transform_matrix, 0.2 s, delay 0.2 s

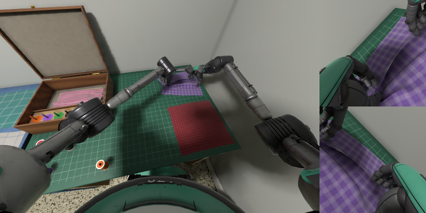R 650 -219 15, 0 3 -100, 91 41 2, 68, tips 15 6 124, 21 89 125, 4 89 126, -12 89 121, -27 90 109. L 631 -52 15, 1 -2 -100, -100 5 -1, 16, tips 15 -32 124, 21 -61 125, 4 -67 125, -13 -58 122, -28 -61 109. Base. Head 0 48. Camera 131 0 483, 57 0 -82, 0 -100 0
right matrix: -0.408 0.913 0.005 0.650 0.913 0.408 0.026 -0.219 0.022 0.015 -1.000 0.015; gripper: 0.068; thumb: 0.015 0.006 0.124; index: 0.021 0.089 0.125; middle: 0.004 0.089 0.126; ring: -0.012 0.089 0.121; little: -0.027 0.090 0.109
left matrix: -0.046 -0.999 0.014 0.631 -0.999 0.046 -0.022 -0.052 0.022 -0.015 -1.000 0.015; gripper: 0.016; thumb: 0.015 -0.032 0.124; index: 0.021 -0.061 0.125; middle: 0.004 -0.067 0.125; ring: -0.013 -0.058 0.122; little: -0.028 -0.061 0.109
base: 0.000 0.000 0.000
head: 0.000 0.839

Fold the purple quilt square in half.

right matrix: -0.407 0.913 0.000 0.651 0.913 0.407 0.026 -0.219 0.023 0.010 -1.000 0.013; thumb: 0.015 0.006 0.125; ring: -0.012 0.090 0.121; little: -0.028 0.092 0.109
left matrix: -0.046 -0.999 0.010 0.630 -0.999 0.045 -0.022 -0.051 0.021 -0.011 -1.000 0.032; gripper: 0.019; thumb: 0.015 -0.030 0.124; index: 0.021 -0.064 0.125; middle: 0.004 -0.064 0.125; ring: -0.013 -0.065 0.122; little: -0.028 -0.067 0.109
